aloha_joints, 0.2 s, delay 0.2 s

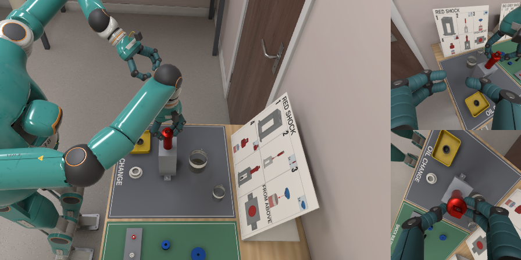R joints 100 27 -66 66 -88 99 -156, 520 -4 204, 0 0 -100, 81 58 0, 27, tips 0 -22 145, 12 23 146, -12 20 146. L joints 71 92 -51 137 -118 49 -35, 467 199 275, 74 -35 -58, -43 -90 0, 31, tips 0 25 130, 12 -23 130, -12 -23 131. Torso joints 486. Base. Camera 543 -592 972, 7 62 -78, 100 -2 7
[1.237, 1.611, -0.895, 2.398, -2.067, 0.853, -0.615, 0.24, 0.000, 0.025, 0.130, 0.012, -0.023, 0.130, -0.012, -0.023, 0.131, 1.744, 0.470, -1.157, 1.146, -1.536, 1.727, -2.724, 0.21, 0.000, -0.022, 0.145, 0.012, 0.023, 0.146, -0.012, 0.020, 0.146, 0.486, 0.000, 0.000, 0.000]

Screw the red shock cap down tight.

[1.234, 1.610, -0.897, 2.397, -2.069, 0.852, -0.615, 0.24, 0.000, 0.025, 0.130, 0.012, -0.023, 0.130, -0.012, -0.024, 0.131, 1.731, 0.466, -1.140, 1.153, -1.550, 1.733, -1.978, 0.09, 0.000, 0.004, 0.132, 0.012, -0.001, 0.137, -0.012, 0.000, 0.138, 0.487, 0.000, 0.000, 0.000]
